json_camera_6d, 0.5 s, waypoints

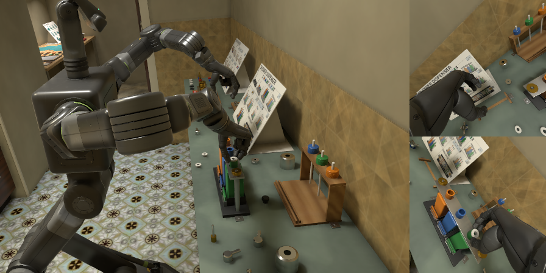R 85 60 973, 6 90 43, 82 -29 49, 22, tips 15 28 124, 24 65 125, 6 65 125, -10 42 56, -22 42 51. L 74 -154 1225, 7 90 43, -99 9 -4, 47, tips 15 -16 124, 24 -78 126, 6 -77 126, -10 -40 66, -22 -39 60. Base. Camera 1470, -7 -90 -43
{"right": {"position": [0.085, 0.060, 0.973], "rotation": [-0.567, -0.328, 0.755, 0.822, -0.288, 0.492], "gripper": 0.022, "thumb": [0.015, 0.028, 0.124], "index": [0.024, 0.065, 0.125], "middle": [0.006, 0.065, 0.125], "ring": [-0.010, 0.042, 0.056], "little": [-0.022, 0.042, 0.051]}, "left": {"position": [0.074, -0.154, 1.225], "rotation": [0.075, 0.430, -0.900, -0.995, 0.093, -0.038], "gripper": 0.047, "thumb": [0.015, -0.016, 0.124], "index": [0.024, -0.078, 0.126], "middle": [0.006, -0.077, 0.126], "ring": [-0.010, -0.040, 0.066], "little": [-0.022, -0.039, 0.060]}, "base": [0.000, 0.000, 0.000]}

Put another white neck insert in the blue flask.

{"right": {"position": [0.085, 0.058, 0.973], "rotation": [-0.568, -0.329, 0.755, 0.821, -0.297, 0.488], "gripper": 0.034, "thumb": [0.015, 0.021, 0.124], "index": [0.024, 0.072, 0.125], "middle": [0.006, 0.072, 0.125], "ring": [-0.010, 0.040, 0.065], "little": [-0.022, 0.040, 0.057]}, "left": {"position": [0.074, -0.154, 1.225], "rotation": [0.064, 0.432, -0.900, -0.996, 0.087, -0.029], "gripper": 0.047, "thumb": [0.015, -0.016, 0.124], "index": [0.024, -0.078, 0.126], "middle": [0.006, -0.077, 0.126], "ring": [-0.010, -0.041, 0.065], "little": [-0.021, -0.039, 0.059]}, "base": [0.000, 0.000, 0.001]}
